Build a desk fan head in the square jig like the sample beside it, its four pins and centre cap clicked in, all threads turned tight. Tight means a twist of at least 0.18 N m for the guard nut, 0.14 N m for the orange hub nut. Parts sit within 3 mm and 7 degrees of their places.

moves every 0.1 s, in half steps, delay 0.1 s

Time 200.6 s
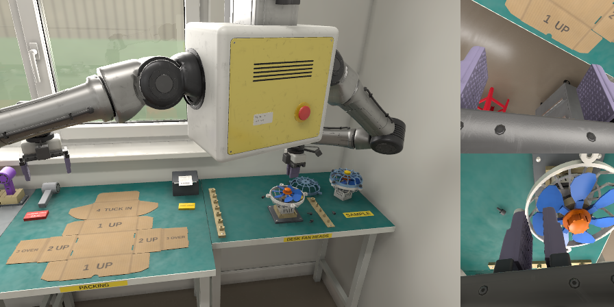C525 R570655545500600500533500406015e634590498 L368612454500600500587500550094e379554374

R538542593502474499500
R536560583502476499500
R528572565500482500500
R521572550500486500500
R512558532502490499500
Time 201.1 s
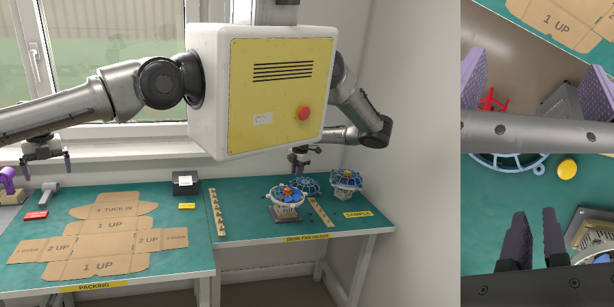C525 R580668568500600499554500416015e628592509 L368612454500600500587500550094e379554374

R508538519502494499500
R504518507
R501506502
hold
hold
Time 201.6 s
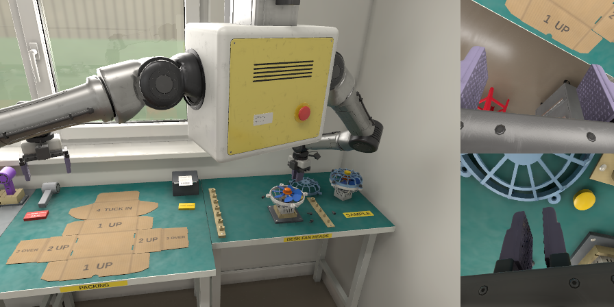C525 R583677574500600500558500419015e623596511 L368612454500600500587500550094e379554374

R499518498
R500538500
R498546499
R498544499
R500536500
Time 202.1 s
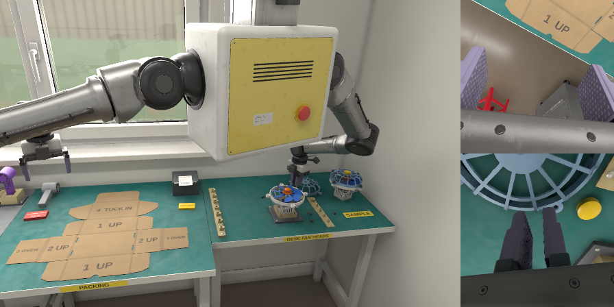C525 R582683573500600500558500419015e619599511 L368612454500600500587500550094e379554374

R500526500
R502514499
hold
hold
R498500501500500500485
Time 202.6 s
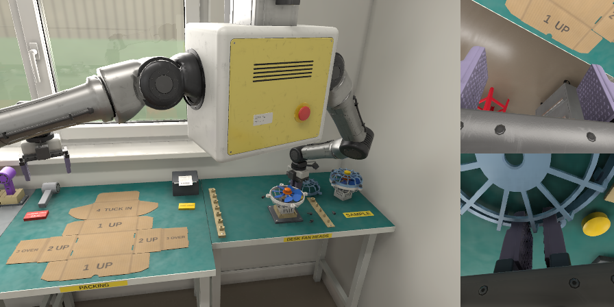C525 R582690573500600500558500419015e616602511 L368612454500600500587500550094e379554374

hold
hold
hold
hold
hold
hold
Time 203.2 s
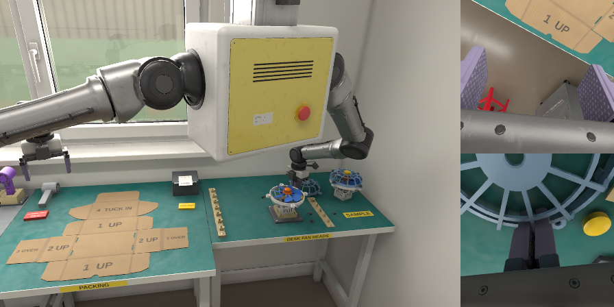C525 R582690573500600500558500419002e615602511 L368612454500600500587500550094e379554374

hold
R499478498
R496454495500502500500
R488430483500508500500
R476412470500516500500
R466402458500520500500e545462489
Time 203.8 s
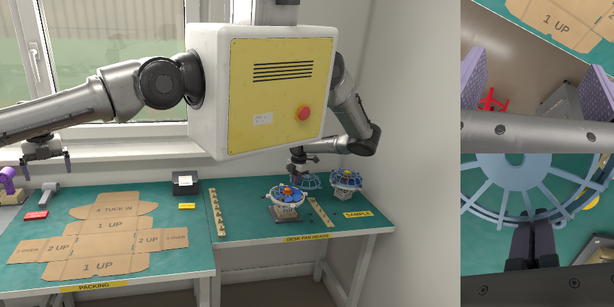C525 R580678571500600500555500416002e621599510 L368612454500600500587500550094e379554374

R460400451498524501500e539464490
R451408442498528501500
R443426429498534501500
R433452418500540500500
R427476409500544500500
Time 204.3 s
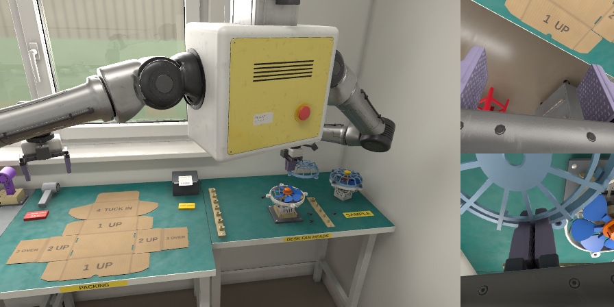C525 R567654555500600500530500405002e629592505 L368612454500600500587500550094e379554374

R424492406498546501500
R422502409498544501500
R435520423500536500500e451556450
R451538442500528500500e460542456
R476542468500516500500e473526466
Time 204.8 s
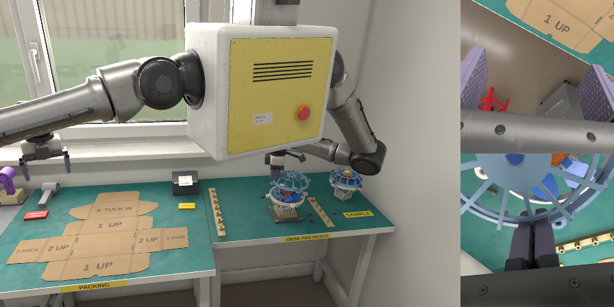C525 R548655532500600500493500400002e619607491 L368612454500600500587500550094e379554374

R493538490500506500500e479518473
R500522500e488512483
hold
R500500500
hold
R500502500
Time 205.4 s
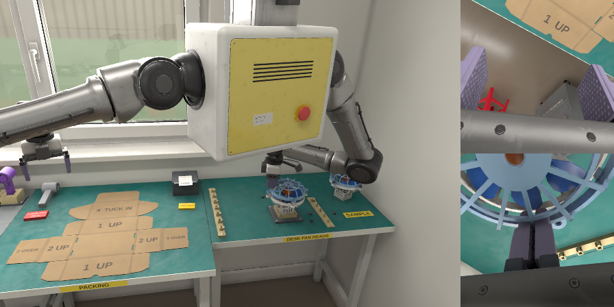C525 R546662530500600500488500401002e614612485 L368612454500600500587500550094e379554374

R500508500
R498512501
R498514501
R500514500
hold
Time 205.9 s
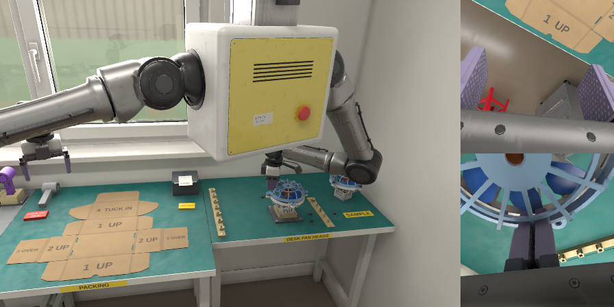C525 R546664530500600500488500401002e614612484 L368612454500600500587500550094e379554374

hold
hold
R500500500500500500513
hold
hold
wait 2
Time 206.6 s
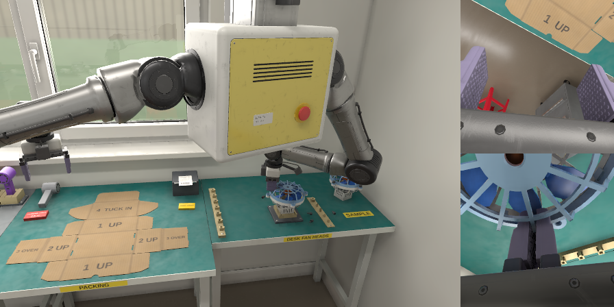C525 R546665529500600500488500401008e614612484 L368612454500600500587500550094e379554374

hold
hold
hold
R500486500
R500470500
R500466500
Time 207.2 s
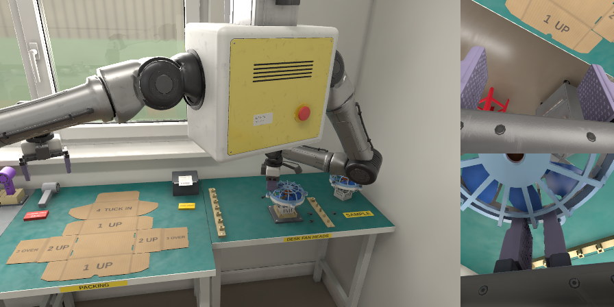C525 R546663529500600500488500401015e614612484 L368612454500600500587500550094e379554374

R500472500
R500484500
hold
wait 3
R499500502 B500500499
R497500503 B500500497
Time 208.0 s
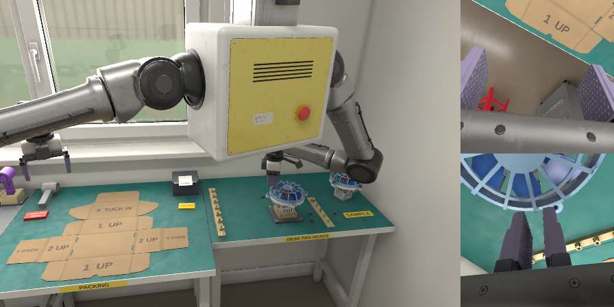C525 R546658529500600500488500401015e615612485 L368612454500600500587500550094e379554374

R494500502500498500500 B500500496
R494500502 B500501495
R494500502500496500500 B500501493
R492502502 B500501492
R491500505500496500500 B501501491
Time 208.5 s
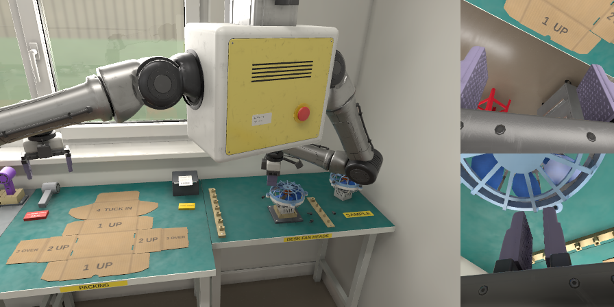C525 R546658529500600500488500401015e614612484 L368612457500600500588500548094e378554376

R489500505500496500500 B501501490
R486500508500496500500 B500502488
R487500504500494500500 B500502487
R485500505500494500500 B501502486
R484500509500494500500 B501502485
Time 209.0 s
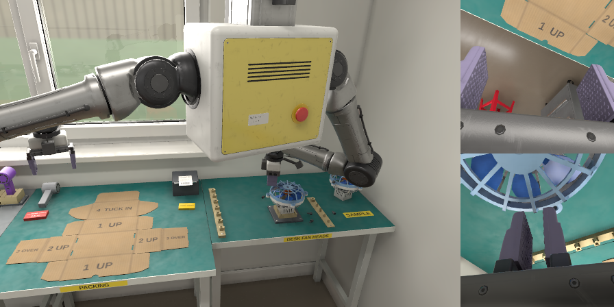C525 R546658529500600500488500401015e613614482 L369612463500600500590500544094e375554382

R483500507500494500500 B500502484
R483500505500494500500e489502518 B500502483
R481500508500492500500 B501503481
R479500513500492500500 B501503481
R478500509500492500500 B501503480
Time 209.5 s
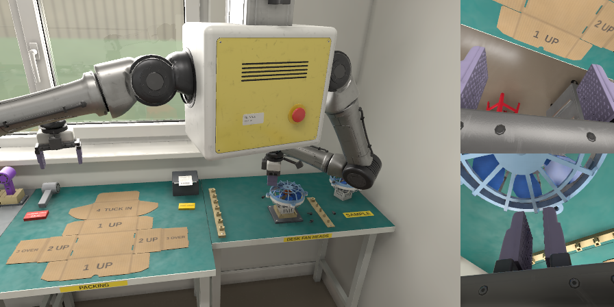C525 R546658530500600500488500401015e611615480 L370612473500600500592500538094e371554390

R479500506500492500500 B501503479
R478498511500492500500 B500503478
R476500511500492500500 B500503478
R478502509500490500500 B501503478
R476500511500490500500 B501503477
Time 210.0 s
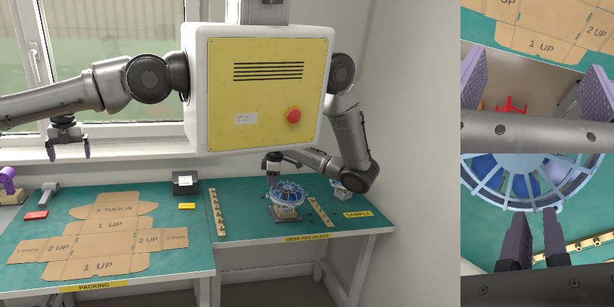C525 R546658529500600500488500401015e608617477 L371612484500600500595500531094e366554402

R475498514500490500500 B500504477
R476500511500490500500 B500504476
R474500510500492500500 B501503476
R473500514500492500500 B500503476
R475500514500490500500 B500504476
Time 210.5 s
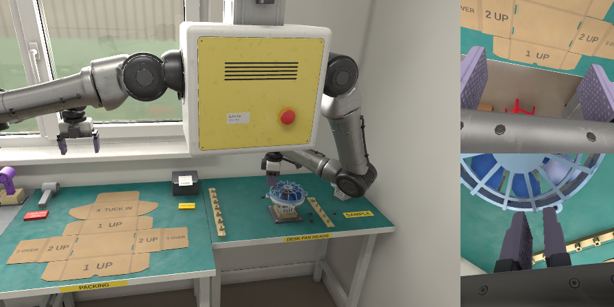C525 R546658530500600500488500401015e605618473 L374612496500600500598500522094e362554415

R475502508500490500500 B501504475
R473498514500490500500 B500504475
R476498516500490500500 B499504475
R476500511500490500500e487500525 B500503476
R474500512500490500500 B500503476
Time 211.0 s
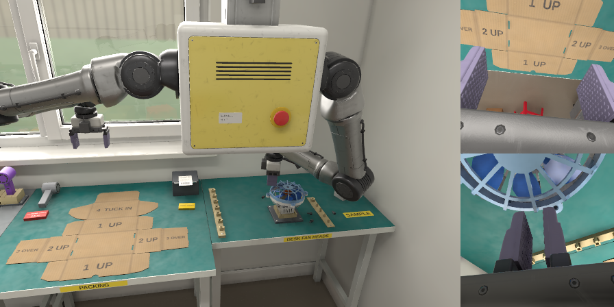C525 R546658529501600500488500401015e601619470 L379612508500600500599500513094e358554429

R476498518500490500500 B500503476
R474502510500490500500 B500504476
R474500512500492500500 B499504477
R476500511500492500500 B499503477
R477500513500492500500 B500503478
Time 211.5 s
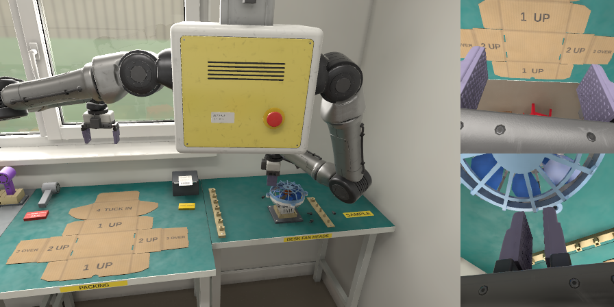C525 R546658529501600500487500401015e598620467 L384612519500600500600500504094e357554442

R479500515500492500500 B500503479
R477500513501492502500 B500503480
R478500509501492502500 B500503480
R480500510500492500500 B499503481
R482500510500492500500 B499503482
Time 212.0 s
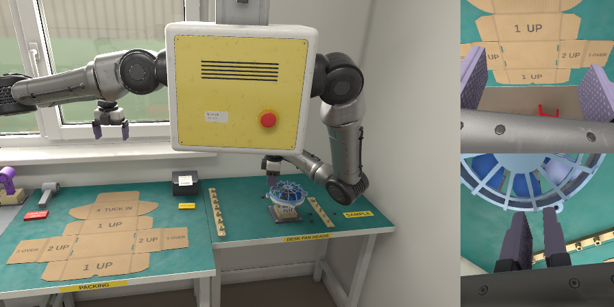C525 R546658530500600500487500401015e594620464 L390612529500600500600500496094e356554454

R482500510500494500500 B499502483
R483500512500494500500 B499502484
R486500508500494500500 B500502485
R486498508500494500500 B500502486
R486498508 B499502487
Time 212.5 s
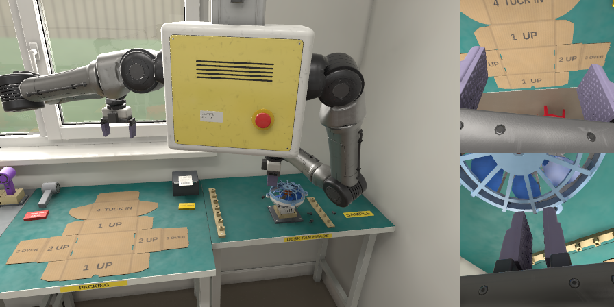C525 R546658529500600500487500401015e592620462 L395612536500600500599500489094e356554463

R487500506500496500500 B499502489
R489502503500496500500 B500501490
R490500507500496500500 B500501491
R493500506500496500500 B500501492
R493500504e502496508 B500501494
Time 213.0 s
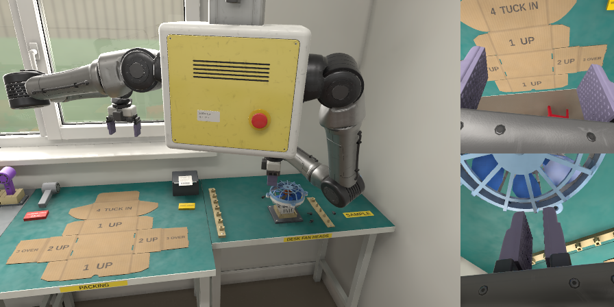C525 R546658529500600500487500401015e590620461 L398612540500600500599500485094e357554469

R495500504500498500500 B500501495
R499500502 B499500496
R498500501
B501500499
R499500502
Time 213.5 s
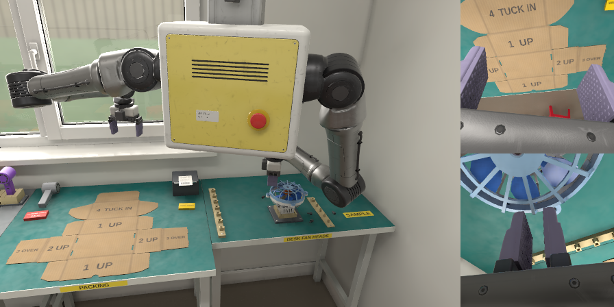C525 R546658529500600500487500401015e590620461 L399612541500600500599500484094e357554472

hold
hold
hold
hold
hold
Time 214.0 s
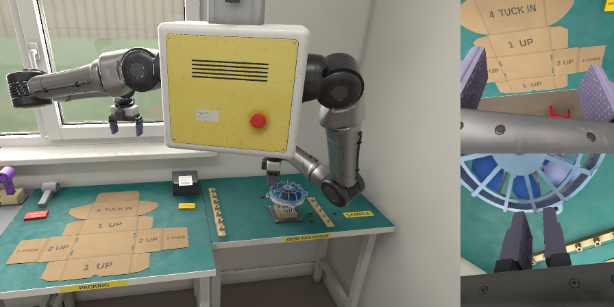C525 R546658529500600500487500401015e590620461 L399612541500600500599500484094e357554472

hold
R506482500501500504505
R519468501503500510500
R549474498506502525500
R576488496507504544500
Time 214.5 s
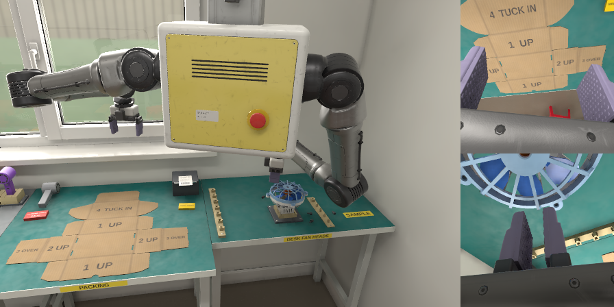C525 R549654530494600501487501401015e592619460 L399612541500600500599500484094e357554472

R596496494510506553500
R601496497510506555500
R605496495511506557500
R605496495511506557500
R603508494509504558500
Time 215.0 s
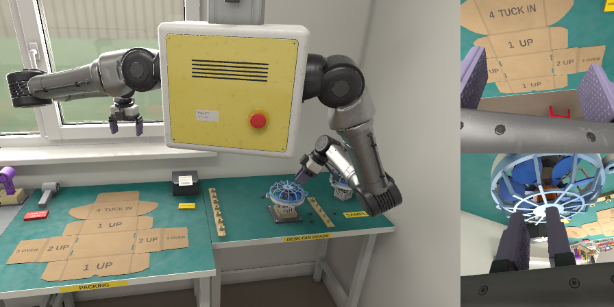C525 R576652528447584512481502402020e608616443 L399612541500600500599500484094e357554472

R593526497508504554500
R568560498506502540500
R543590497505502524500
R516600499503500511500
R502596499
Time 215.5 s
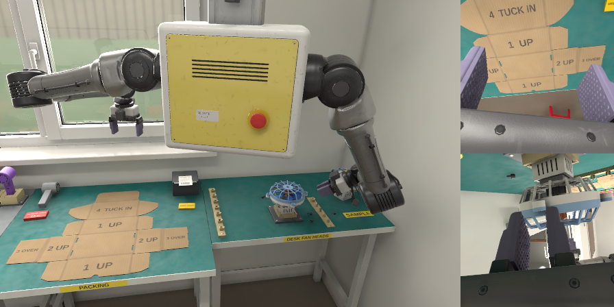C525 R596667527421558518478500403020e610614443 L399612541500600500599500484094e357554472

R496572501
R498546501
R500522500
hold
R500500500
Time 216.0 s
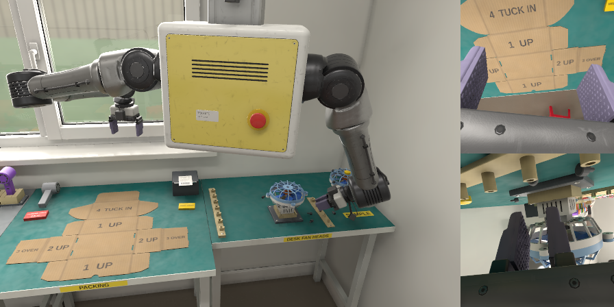C525 R595681527420557518478500402020e606615452 L399612541500600500599500484094e357554472

hold
R498502501
R490514503
R480528504
R474534504
R476532503
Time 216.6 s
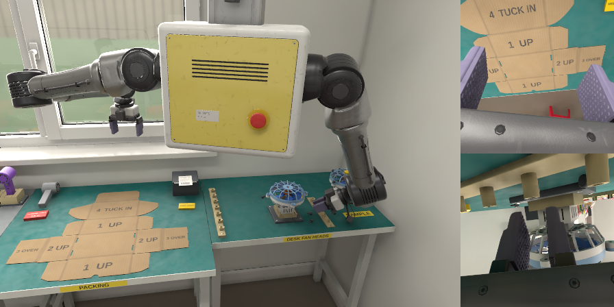C525 R593685528420558518478500402020e604616454 L399612541500600500599500484094e357554472

R478524504
R483516505
R489508503
hold
hold
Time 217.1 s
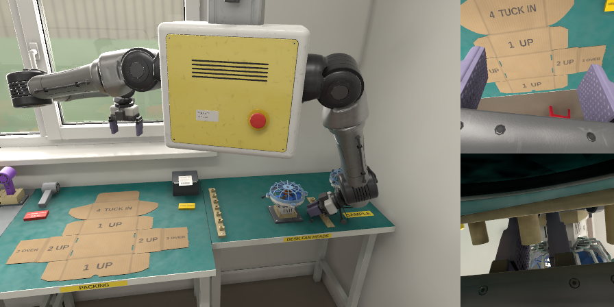C525 R588690529420558518478500402020e600617458 L399612541500600500599500484094e357554472

R502500499500500500486
hold
hold
hold
hold
hold
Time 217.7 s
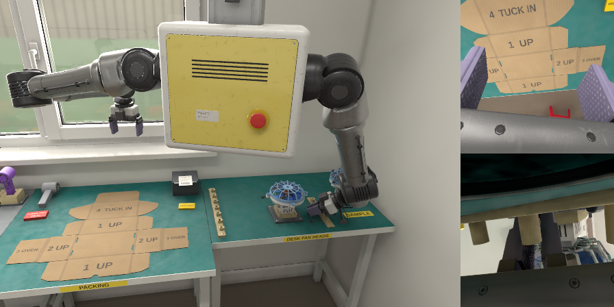C525 R588690529420558518478500402010e600617458 L399612541500600500599500484094e357554472

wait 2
R502478499
R504452499
R510422499
R515398500
R515386502
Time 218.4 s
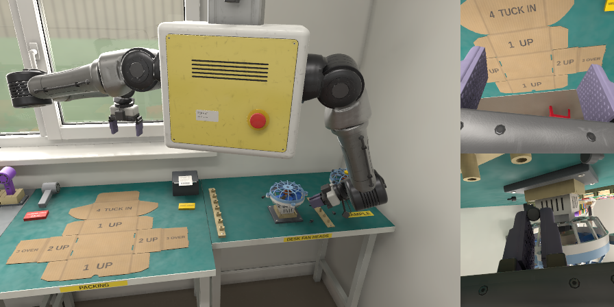C525 R589677529421558518478500402010e603617451 L399612541500600500599500484094e357554472

R508384500505498496500
R484398496515492474500
R454420493527484452500
R424458490537476435500
R407490490540472423500
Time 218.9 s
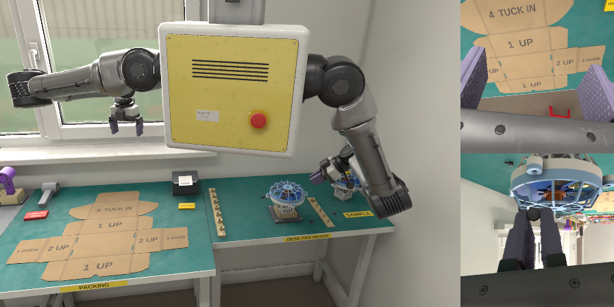C525 R585651528436574521489519402010e612614437 L400612541500600500599500484094e357554472

R401504490536468418500
R403504490529464416500
R407502490522462414500
R407498490518462413500
R405496491511464411500
